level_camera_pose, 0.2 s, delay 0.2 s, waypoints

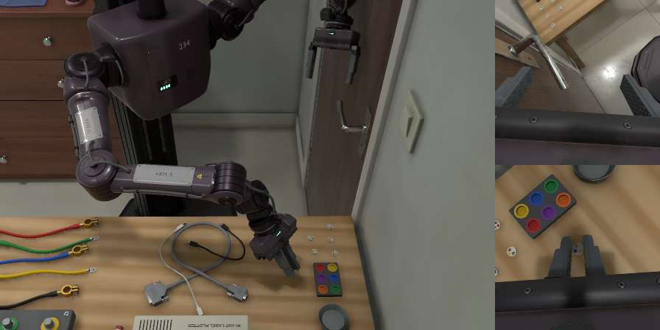R 106 961 633, 47 81 -35, -59 0 -81, 14. L 216 719 1063, -16 81 -56, -78 25 58, 110. Camera 1008, 0 70 71, 100 0 0
R526740408547581465441500419014 L554680516484581444422525558110

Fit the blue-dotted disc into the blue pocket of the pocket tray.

R548740408549581468445500416012
